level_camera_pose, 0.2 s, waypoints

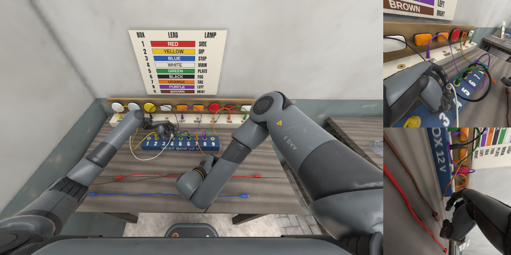R 123 596 269, 74 67 9, 6 -20 98, 11, tips 18 27 108, 26 65 109, 6 44 75, -13 40 66. L -108 571 435, 57 69 -44, -50 -13 -85, 9, tips 17 -28 108, 26 -64 109, 6 -44 75, -13 -40 67. Base. Head 0 49. Camera 631, 0 75 66, 100 0 0
R531649317574567509506480598011t500500500i500500500m500500500r500500500 L473643359557569456450487415009t500500500i500500500m500500500r500500500 B500500500 E500500

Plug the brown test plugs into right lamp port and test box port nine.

R531649318574567509506480598012i500500501 L473643359557569456450487414003t500496500i499504500m500500499 E501500
